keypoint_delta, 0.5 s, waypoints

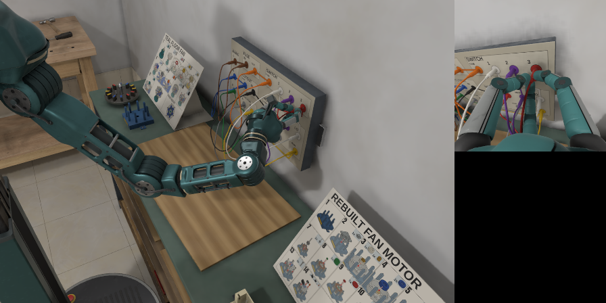R 188 547 847, 70 4 71, 53 64 -56, 5, tips 0 -8 152, 14 8 155, -7 4 153. Base. Camera 1766, 1 63 77, 100 -2 0

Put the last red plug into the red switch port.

R501500501493492509508510493t500491500i501501495m491504500 B500500500
